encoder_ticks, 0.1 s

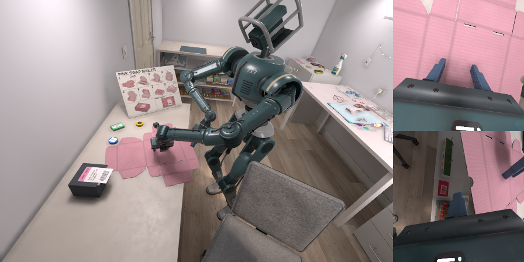R joints 66 19 -124 113 0 -66 35, 360 14 799, 61 35 -72, 76 0 65, 0. L joints 68 19 -87 56 100 -59 -62, 560 43 838, 0 -47 -88, -100 2 -1, 60. Torso joints 442. Base. Camera 682 791 1551, -31 -73 -61, -94 32 10
2799,2260,632,3335,2047,1292,2447,0,2819,2259,1053,2689,3188,1379,1342,60,442,0,0,2048

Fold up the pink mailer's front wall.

2803,2264,636,3327,2055,1306,2445,0,2807,2247,1050,2667,3184,1387,1332,60,441,0,0,2048
